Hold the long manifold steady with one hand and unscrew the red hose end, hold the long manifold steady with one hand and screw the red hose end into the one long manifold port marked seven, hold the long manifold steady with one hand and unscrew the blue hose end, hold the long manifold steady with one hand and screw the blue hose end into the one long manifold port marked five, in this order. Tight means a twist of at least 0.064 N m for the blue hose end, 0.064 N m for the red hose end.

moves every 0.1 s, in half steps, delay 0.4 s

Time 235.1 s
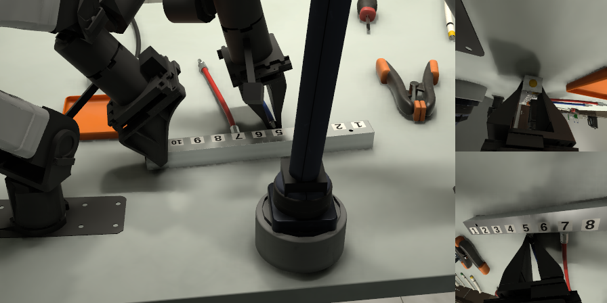C536 R517645461517599499402516487010 L480644448565576509485501599030

R504492494485500599500
R506496494489498570500
R502496496497496528500
R498496498507496484489
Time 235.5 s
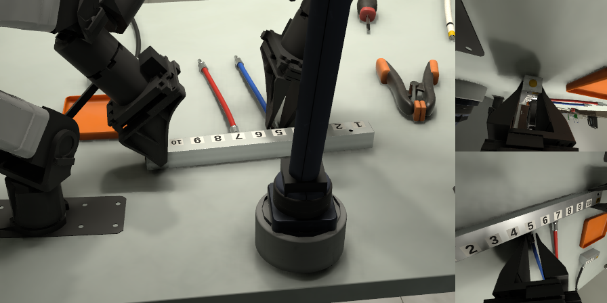C536 R515643462446584489417445489018 L480644448565576508485501599030

R500502494511498440500
R498502492514498407500
R502508490518498381500
R507510488520496367496
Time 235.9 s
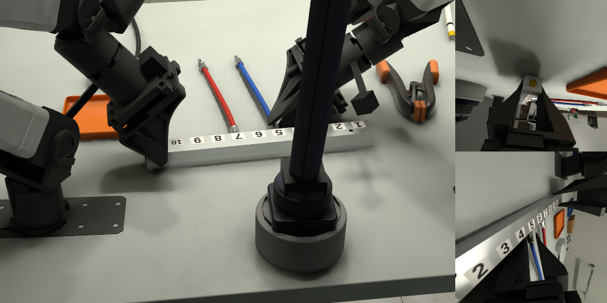C536 R515642461415550485450414493018 L480644448565576509485501599030

R509510488518496367500
R511510488518496373504
R511508488515496395500
R509506488510498424500
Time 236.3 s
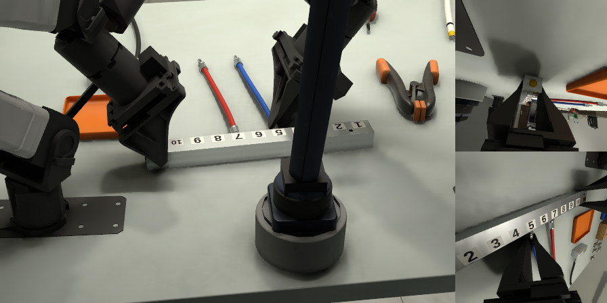C536 R515643461447584489416446489010 L480644448565576508485501599030

R504502490501498472500
R500500494493498518510
R498500492487498561508
R496494498485500597500
